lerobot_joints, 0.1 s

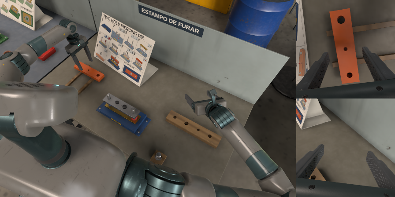R joints 27 65 -40 128 -138 44 29, 605 -268 208, 71 42 -57, 51 -86 0, 100. L joints 64 45 -64 64 -101 87 -89, 692 432 92, -4 -14 -99, -97 23 0, 78. Torso joints 851. Base. Camera -22 -252 1051, 52 20 -83, 34 -94 -1
{"right_j1.pos": 27.3, "right_j2.pos": 64.9, "right_j3.pos": -40.4, "right_j4.pos": 127.9, "right_j5.pos": -137.9, "right_j6.pos": 44.4, "right_j7.pos": 29.5, "right_grip.pos": 78, "left_j1.pos": 63.7, "left_j2.pos": 45.3, "left_j3.pos": -64.3, "left_j4.pos": 63.8, "left_j5.pos": -101.0, "left_j6.pos": 87.4, "left_j7.pos": -89.1, "left_grip.pos": 61, "t1.pos": 850.6, "forward.pos": 0.0, "left.pos": 0.0, "turn_left.pos": 0.0}

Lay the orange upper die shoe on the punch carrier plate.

{"right_j1.pos": 27.3, "right_j2.pos": 64.9, "right_j3.pos": -40.4, "right_j4.pos": 127.9, "right_j5.pos": -137.9, "right_j6.pos": 44.4, "right_j7.pos": 29.5, "right_grip.pos": 78, "left_j1.pos": 61.3, "left_j2.pos": 43.9, "left_j3.pos": -64.8, "left_j4.pos": 61.4, "left_j5.pos": -101.8, "left_j6.pos": 84.1, "left_j7.pos": -89.8, "left_grip.pos": 58, "t1.pos": 850.6, "forward.pos": 0.1, "left.pos": 0.0, "turn_left.pos": 0.0}
